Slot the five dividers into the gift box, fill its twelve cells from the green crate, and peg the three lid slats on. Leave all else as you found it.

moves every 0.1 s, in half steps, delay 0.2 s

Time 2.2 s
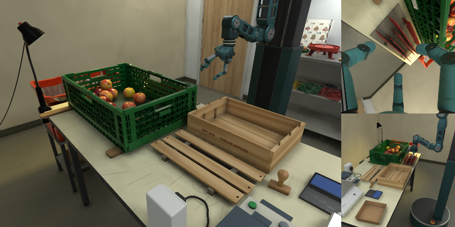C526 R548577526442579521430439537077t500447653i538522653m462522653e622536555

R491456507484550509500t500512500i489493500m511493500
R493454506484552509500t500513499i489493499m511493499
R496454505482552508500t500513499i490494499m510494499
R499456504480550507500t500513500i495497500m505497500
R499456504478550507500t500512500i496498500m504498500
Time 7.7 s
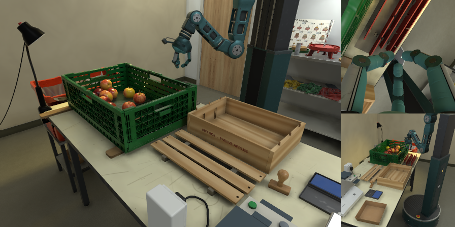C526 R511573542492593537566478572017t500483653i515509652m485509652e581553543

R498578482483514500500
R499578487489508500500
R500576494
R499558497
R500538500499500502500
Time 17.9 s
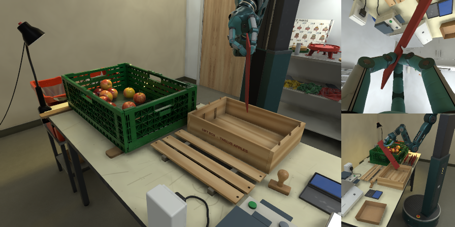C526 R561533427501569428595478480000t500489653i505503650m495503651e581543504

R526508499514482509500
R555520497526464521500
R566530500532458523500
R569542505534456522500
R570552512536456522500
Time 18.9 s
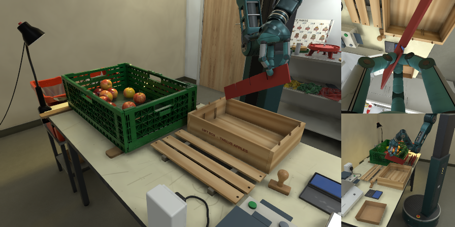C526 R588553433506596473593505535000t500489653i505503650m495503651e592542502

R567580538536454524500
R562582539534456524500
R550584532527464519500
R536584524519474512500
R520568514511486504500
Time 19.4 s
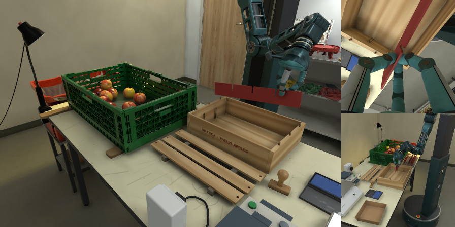C526 R606576443487599505568505573000t500489653i505503650m495503651e601544508

R506546507504494501500
R499522502
R500506500
hold
hold
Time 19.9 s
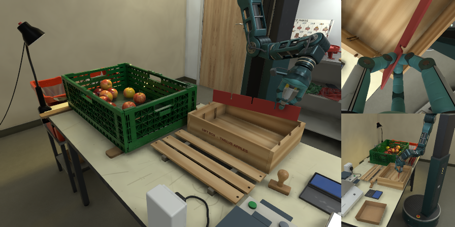C526 R610590446482598511561502580000t500489653i505503650m495503651e602545512

R500510500
R499522502502500501500
R499528502
R500528500
R499528497500502500500
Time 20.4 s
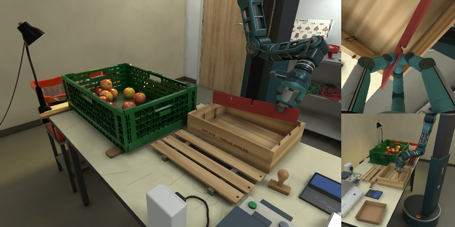C526 R610592446482598512561502579000t500489653i505503650m495503651e602546512

R496524494500508500500
R491516486500518500500
R484508479500524500500
R484504481500522500500
R486504486499518502500
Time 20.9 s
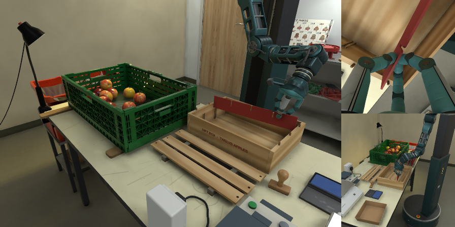C526 R609599445483598513566501575000t500489653i505503650m495503651e602545510

R492506493499510502500
R497508497500504500500
R501516498
R500522500
R500516500
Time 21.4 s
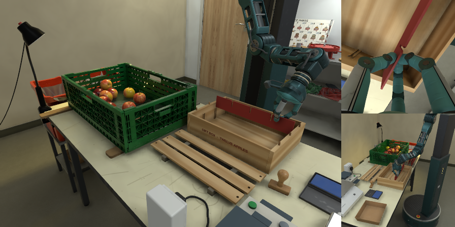C526 R606601441485598515576501565000t500489653i505503650m495503651e602542505

hold
hold
hold
R500516500
R500536500
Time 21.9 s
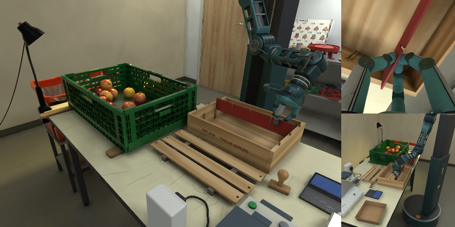C526 R606604441485598515576501565000t500489653i505503650m495503651e602542505

R501548498
R501552498
R500542500
R500528500
R500514500
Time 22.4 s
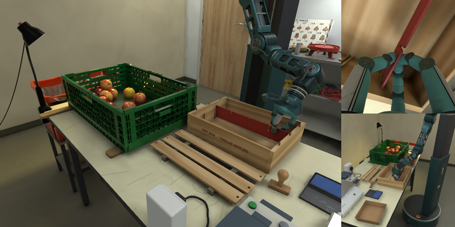C526 R606615441485598516576501565000t500489653i505503650m495503651e603541502

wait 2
Rt500526483i473484477m528484475
Rt500510495i490494493m511494493
Rt500499500i501500500m499500500
Rt500499500
Rt500499500i501501500m499501500
Rt500499499i501501499m499501499
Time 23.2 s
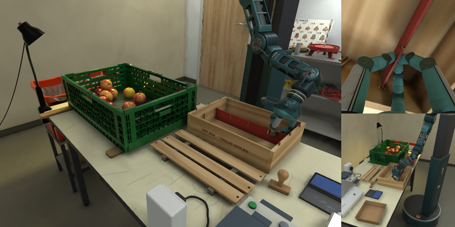C526 R606618441485598515576502565002t500487653i506504651m493504652e604540502

Rt500498499i502501499m498501499
Ri502501500
R500498500t500498500i503502500m498501500
R498484499t500494500i508505501m491505500
R498466499t500496500i508504502m490506501
R498440499m494504501
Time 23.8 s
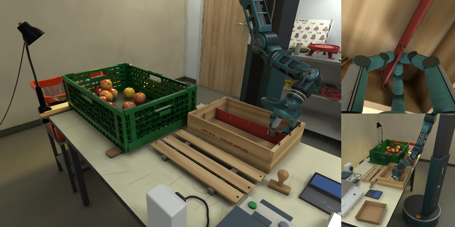C526 R606617441485598515576501565010t500483653i510506650m490506651e604540502

R491420501500504500500t500503500i501500502m500500501
R460416504498516499500t500507497i494496497m508496497
R425424506496530499500t500502500i499499500m501499500
R395446511494542500500t500504498i495497497m505497498
R378468517494548500500t500510496i488493494m511493494
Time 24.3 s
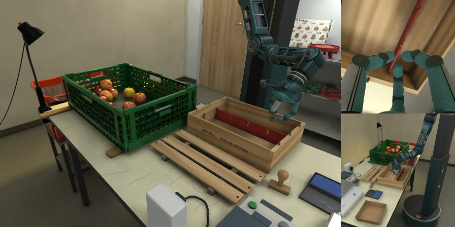C526 R602600441486598515579502561018t500483652i515508652m485509652e600543505

R373478524493548502500t500498501i502501502m499501502
R373476529490548503500m495503503
R378472534490546503500t500493503
R382466540490544503500
R386460546490542505500i501501500
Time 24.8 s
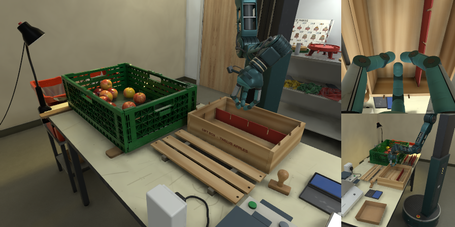C526 R567589448493599511598505518014t500484652i513507652m487508652e588546509

R388456551489542506500
R394454558489542506500
R398456564489542506500
R402460572488542508500
R403464579486544508500
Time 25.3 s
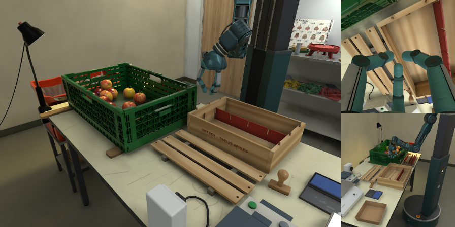C526 R536578462493600502597508476018t500483653i515508652m485509652e577547514

R405472586486546508500
R411480592486546508500
R418488597486548508500
R425492602488550508500
R433498609488552508500
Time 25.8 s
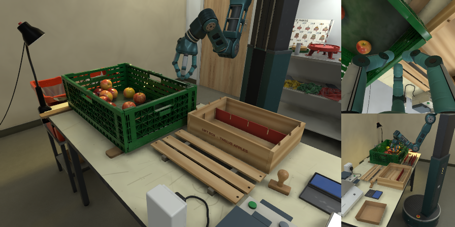C526 R510570485485599493577507437018t500483653i515509652m485509652e569548521

R439502614488552508500
R449504617488552508500
R456504620488552508500
R464508623490554509500
R472512624491554507500
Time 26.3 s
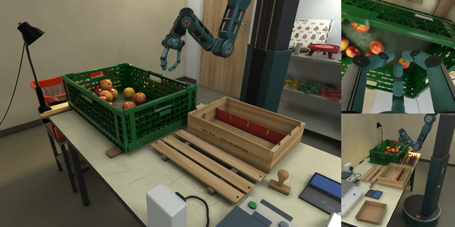C526 R494569516474596490538500407018t500483653i515509652m485509652e564549531

R478516624492554505500
R483522624492554505500
R487530624492554505500
R491536623492554505500
R494540622490554505500
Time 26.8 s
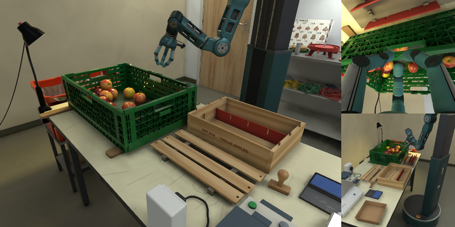C526 R487574551465594496488491401018t500483653i515509652m485509652e563550541

R497546619490552505500
R501556614492552505500
R503564604493548506500
R504578574494534504500
R502586539497518503500
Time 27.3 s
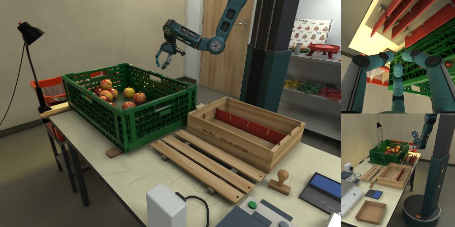C526 R486585581461592504446481418018t500483653i515509652m485509652e560549550

R501572515499508502500
R499548502
R501524498
hold
hold
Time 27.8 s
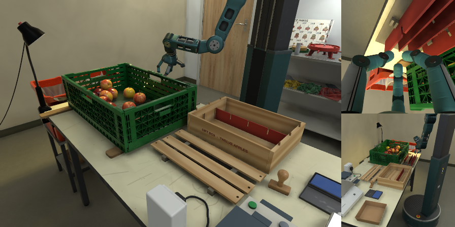C526 R487604593460591508433477429018t500483653i515509652m485509652e560549553

hold
R501516498
R501530498
R500536500
R500534500
R502530501
